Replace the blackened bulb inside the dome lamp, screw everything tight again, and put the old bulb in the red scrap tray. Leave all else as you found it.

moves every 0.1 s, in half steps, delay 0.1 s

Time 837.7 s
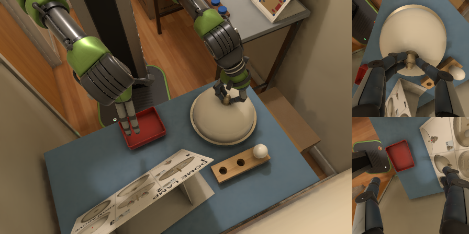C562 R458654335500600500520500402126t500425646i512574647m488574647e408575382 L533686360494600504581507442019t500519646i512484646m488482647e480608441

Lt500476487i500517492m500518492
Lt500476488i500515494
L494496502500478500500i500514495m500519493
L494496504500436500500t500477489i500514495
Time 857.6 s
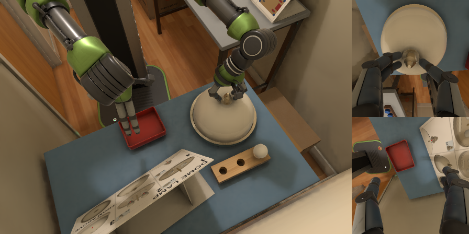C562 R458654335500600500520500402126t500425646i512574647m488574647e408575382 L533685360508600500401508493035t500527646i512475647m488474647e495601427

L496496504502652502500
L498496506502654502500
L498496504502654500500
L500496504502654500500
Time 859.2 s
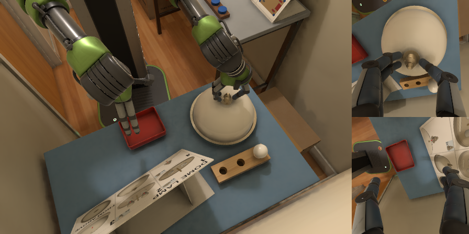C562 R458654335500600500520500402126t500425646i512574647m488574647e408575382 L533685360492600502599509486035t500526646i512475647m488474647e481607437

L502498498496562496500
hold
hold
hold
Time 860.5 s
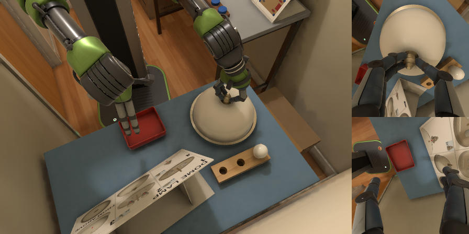C562 R458655335500600500520500402126t500425646i512574647m488574647e408575382 L533685360495600504582507442016t500517646i512484646m488484647e480608441

L496496504500418502500t500474487i500518492m500520491
L496494506500380500500
L496494506500358498500i500517493
L496494506500348498500
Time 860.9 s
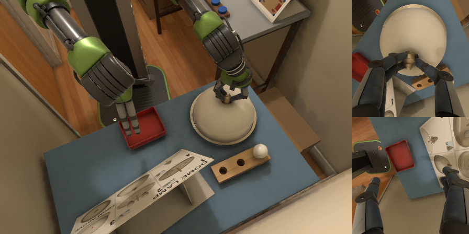C562 R459655335500600500520500402126t500425646i512574647m488574647e408575382 L533685360492600502596508472014t500516644i512486645m488485646e481607439

L496494504500346498500
L496494504502346498500
L496494504502346498500
L496494504504344500500
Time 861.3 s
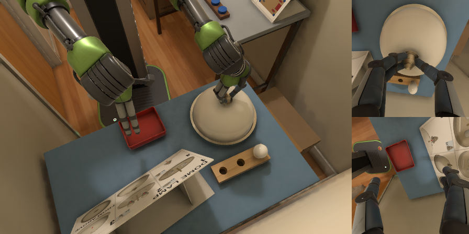C562 R458654335500600500520500402126t500425646i512574647m488574647e408575382 L533685361493600495586508551013t500516644i512486645m488485646e484604429

L496494504502344500500
L496494502502346500500
L496494502502346500500
L496494502502346502500
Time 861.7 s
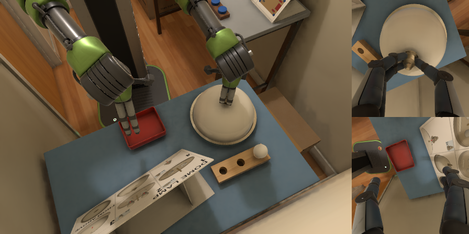C562 R458654335500600500520500402126t500425646i512574647m488574647e408575382 L533685361499600492519508598013t500516644i512486645m488484646e491599420

L496494502502344502500
L498494502502344502500
L498494502500344502500
L498494502500346502500
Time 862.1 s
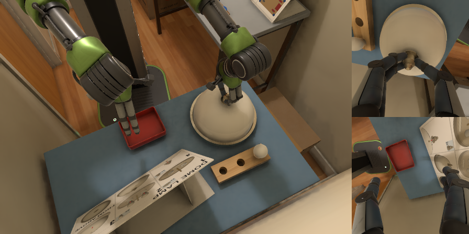C562 R458655335500600500520500402126t500425646i512574647m488574647e408575382 L532685361505600494440508580013t500515644i512486645m488484646e496596418

L498494502500346502500
L498494502500344502500
L498494502498344502500
L498494502498344502500
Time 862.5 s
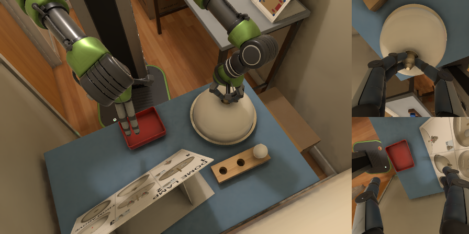C562 R458655335500600500520500402126t500425646i512574647m488574647e408575382 L532685360508600500401508509013t500516644i512486645m488484646e496599424

L498494504498344502500
L498494504498344502500
L498494504498344500500
L498494504498344500500
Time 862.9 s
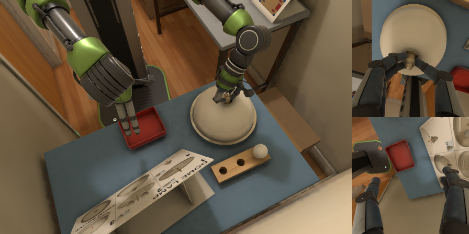C562 R458655335500600500520500402126t500425646i512574647m488574647e408575382 L533685360505600506427508432013t500516644i512486645m488485646e490604434

L498494504496348500500
L498494502496384500500
L496494502496430498500
L494494500496468498500
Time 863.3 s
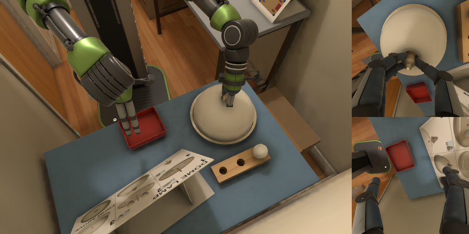C562 R459655335500600500520500402126t500425646i512574647m488574647e408575382 L533685360499600508498508400013t500516644i512486645m488484646e483607441

hold
hold
hold
L494494502500500500500t500479490i500515494m500518492
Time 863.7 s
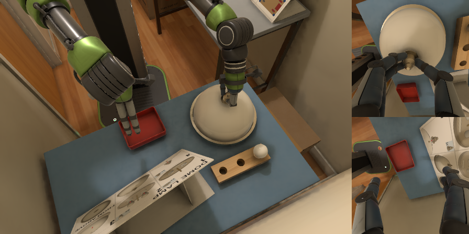C562 R459655335500600500520500402126t500425646i512574647m488574647e408575382 L533685360499600507512507401013t500515644i512486645m488484646e482608443

L494494502500508500500t500491497i500506498m500508498
L494492502502546500500t500501500i500499500m500499500
L492490502502590500500t500502500i500498500m500498500
L492492502500626500500t500503500i500497500m500497500
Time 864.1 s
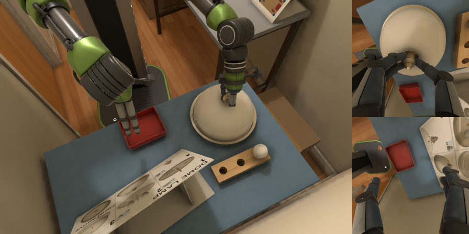C562 R458655335500600500520500402126t500425646i512574647m488574647e408575382 L533685360500600508501508400017t500518645i512484646m488483647e482608442

L494494502498644502500t500502500i500497500m500496500
L496496502498652502500t500507500i500493500m500493500
L498496500498654502500t500507500i500493500m500493500
L498496500500654502500
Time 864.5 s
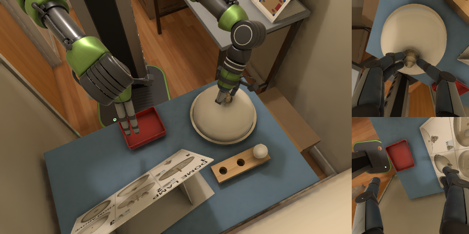C562 R458654335500600500520500402126t500425646i512574647m488574647e408575382 L532684361506600506431508428027t500523645i512479646m488478646e488606437

L496496502500652502500
L496494502502652502500
L496494504502652502500
L496494504502654502500
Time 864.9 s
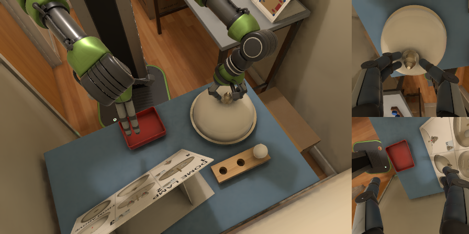C562 R458655335500600500520500402126t500425646i512574647m488574647e408575382 L533684361508600499400508503035t500527645i512474646m488475647e494601427

L496496506502654502500
L498496504504654502500
L498496504504652500500
L500496504504652500500
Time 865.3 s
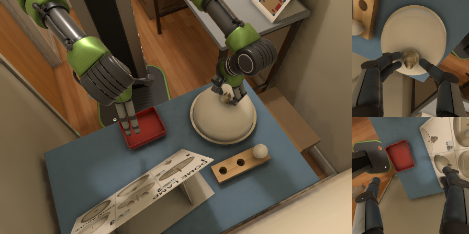C562 R458655335500600500520500402126t500425646i512574647m488574647e408575382 L533684361505600494436508577035t500527645i512474646m488475647e496597420

L498496504502652500500
L500496504502654500500
L500496502502654498500
L500496502502654498500
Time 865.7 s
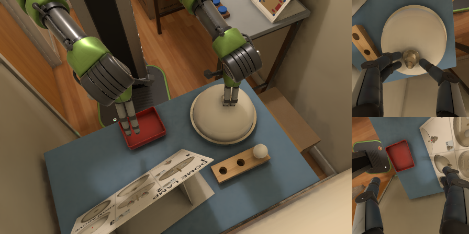C562 R458655335500600500520500402126t500425646i512574647m488574647e408575382 L533684361498600492514508599035t500527645i512474646m488475647e492598419

L500498502500654498500
L498498502500654498500
L498498502500654496500
L498498500500652496500
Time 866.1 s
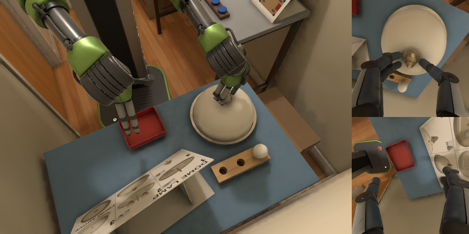C562 R458655335500600500520500402126t500425646i512574647m488574647e408575382 L533684361493600496583508555035t500527645i512474646m488474647e486603427

L498498500498652498500
L498500498498650498500
L500500498496644498500
L500500498496606496500
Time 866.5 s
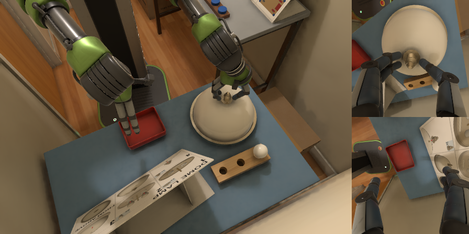C562 R458654335500600500520500402126t500425646i512574647m488574647e408575382 L533685361492600503597509476035t500527645i512474646m488474647e481607437

L502498498496562496500
hold
hold
L496498502
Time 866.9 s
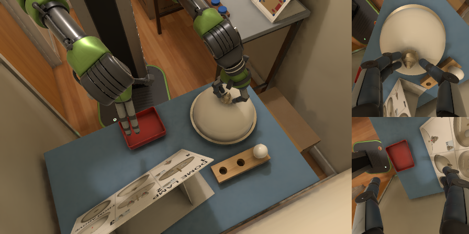C562 R458654335500600500520500402126t500425646i512574647m488574647e408575382 L533685360495600504582507443035t500527645i512474646m488475647e480608441

hold
Lt500498500i500503500m500503500
Lt500489500i500511500m500512500
hold
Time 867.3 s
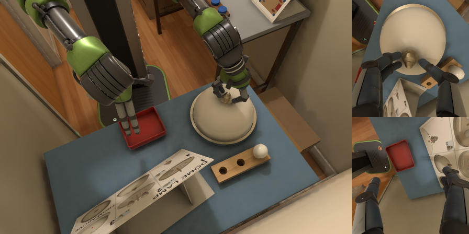C562 R458654335500600500520500402126t500425646i512574647m488574647e408575382 L533685360495600504582507442033t500526645i512475646m488476647e480608442

Lt500489500i500511500m500512500
Lt500499499i500501499m500502499
Lt500490495i500507496m500507496
Lt500480490i500515493m500514493
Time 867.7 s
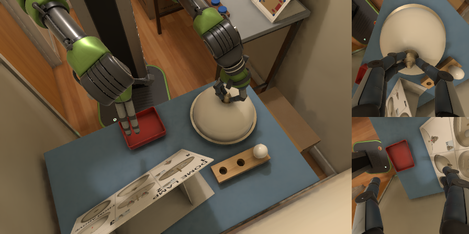C562 R458654335500600500520500402126t500425646i512574647m488574647e408575382 L533685360495600504582507443018t500519646i512483647m488484647e480608442

Lt500475487i500519492m500518492
L498496502500496500500
L498496504500460500500t500477489i500519493m500518493
L498494504500418502500m500518492
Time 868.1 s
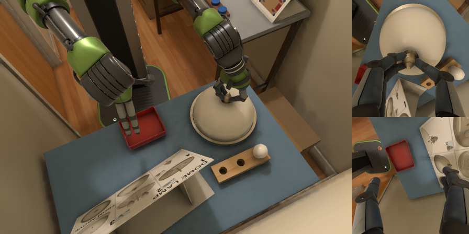C562 R459655335500600500520500402126t500425646i512574647m488574647e408575382 L533685360494600504582507444014t500516643i512484645m488486646e480608442

L498494506500380500500
L500496506500358500500i500519492
L500496506500350498500
L498494508502346498500
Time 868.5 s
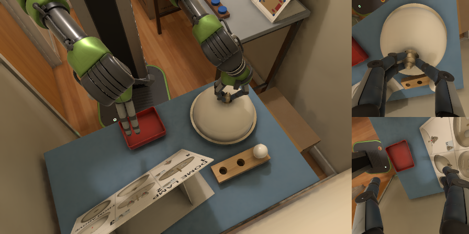C562 R459655335500600500520500402126t500425646i512574647m488574647e408575382 L533685360492600499600508502014t500516644i512484646m488487646e481607437

L498494508502346498500
L496494508502344498500
L496494508502346500500
L496494506502346500500
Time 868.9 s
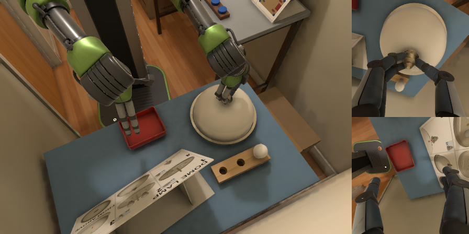C562 R458655335500600500520500402126t500425646i512574647m488574647e408575382 L533685361495600493565508576014t500516644i512484646m488487646e486603427

L494494506502346502500
L494494506502346502500
L494494506502348502500
L494494504502348502500
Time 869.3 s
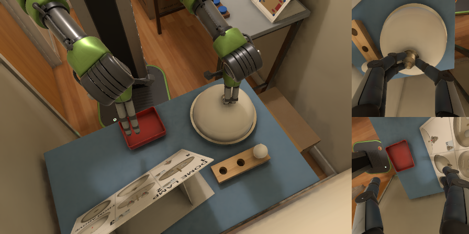C562 R458655335500600500520500402126t500425646i512574647m488574647e408575382 L533685361501600492487508599014t500516644i512484646m488487646e492598420

L494494504502348502500
L494494502502346502500
L494494502500346502500
L494494500500346502500
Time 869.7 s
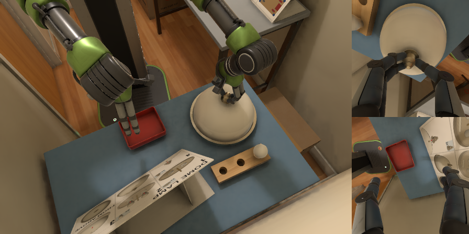C562 R458655335500600500520500402126t500425646i512574647m488574647e408575382 L533685361506600496418508557014t500516644i512484646m488487646e496597420

L494494500500346502500
L496494500500346500500
L496494500498346500500
L496496500498346500500
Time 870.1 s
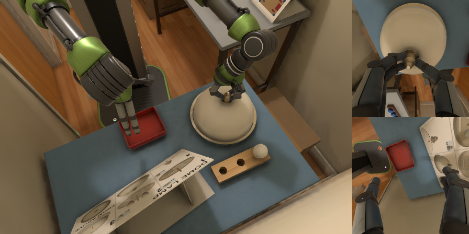C562 R458655335500600500520500402126t500425646i512574647m488574647e408575382 L532684361507600503403508477013t500516644i512484646m488487645e494601428

L498498498498346500500
L498498498498346500500
L500498500498346498500
L500496500498350496500
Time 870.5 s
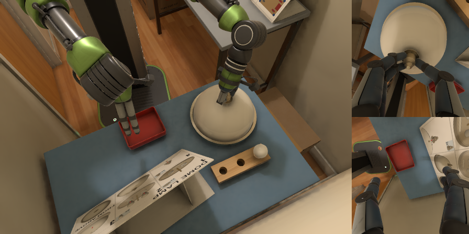C562 R458655335500600500520500402126t500425646i512574647m488574647e408575382 L532684361502600508453508412013t500516644i512484646m488487645e488606437

L500488500496384496500
L498476500496430496500i500520491m500515493
L498460500
L498448502
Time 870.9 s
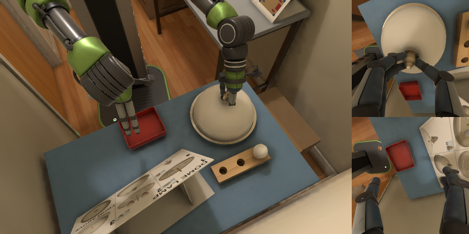C562 R458654335500600500520500402126t500425646i512574647m488574647e408575382 L532683360498600507510507401013t500516644i512484646m488487645e482608443

L500454502
hold
hold
hold
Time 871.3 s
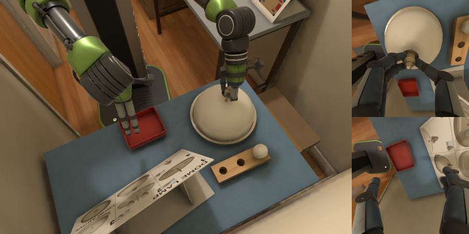C562 R458654335500600500520500402126t500425646i512574647m488574647e408575382 L532676360499600507513507401013t500516644i512484646m488488645e481608444

hold
hold
R497526518482488493500 L490480502500504500500
R495554532461474485500 L480464501500506500500
R482564551449462480500 L462454497500510500500
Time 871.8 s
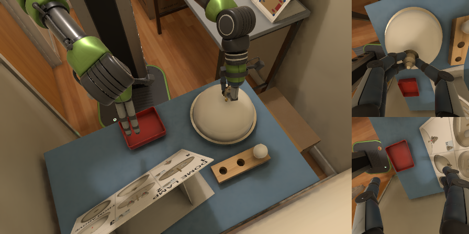C562 R459655335501600498521498402126t500425646i512574647m488574647e408576383 L532676360499600507512507401013t500516644i512484646m488488645e480608444

R468548561445458474500 L442452498500510500500
R456534568445456472500 L428454497500510502500
R441516576445448468500 L410454491500512502500
R421494585445436462500 L391452486500514502500
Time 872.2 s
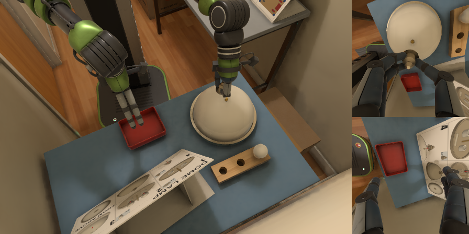C562 R456664343516595473539468413126t500425646i512574647m488574647e393598405 L525669360499600507507507401013t500516644i512484646m488488645e478609447

R405466589453422462500 L373454481500516502500
R397440590463410467500 L361456477500518500500
R401424582475404479500 L361468475500522500500
R416420567486402495500 L375480470500528498500
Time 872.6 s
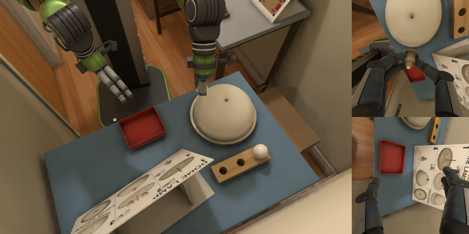C562 R443661355548579462557439445126t500425646i512574647m488574647e368610430 L507662357499600507499507400013t500516644i512484646m488488645e473610450

R440434548492418502500 L405492473500528500500t500479490i500521490m500514494
R465458527496448504500 L443498482500520500500
R484480513500474504500
R496492506
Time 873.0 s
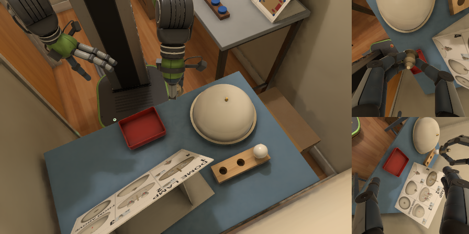C562 R432650365563576483573435480126t500425646i512574647m488574647e360610439 L490660352501600507485507401013t500516644i512484646m488488645e472610449

hold
hold
hold
hold
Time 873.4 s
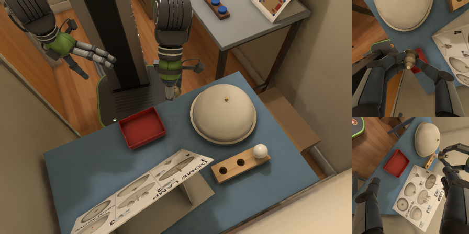C562 R432650365562577486575436482126t500425646i512574647m488574647e360610439 L489660352501600507483507402013t500516644i512484646m488488645e472610449

L500498502
hold
L502498502
hold
